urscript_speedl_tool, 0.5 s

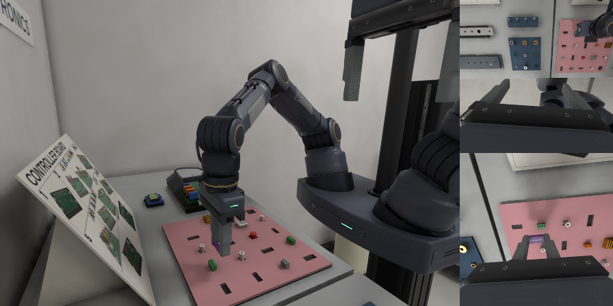R -17 286 443, 0 100 0, -45 0 90, 31. L 198 -11 309, 0 100 0, -35 0 94, 110. Base. Camera 347, 0 21 98, 100 -1 0

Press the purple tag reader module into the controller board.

speedl(in_tool([-0.059, 0.232, -0.033, 0.00, 0.00, 0.00]), a=5) # right
rq_move(254) # right
speedl(in_tool([0.000, 0.000, 0.000, 0.00, 0.00, 0.00]), a=5) # left
rq_move(0) # left
set_base([0.000, 0.000, 0.000])
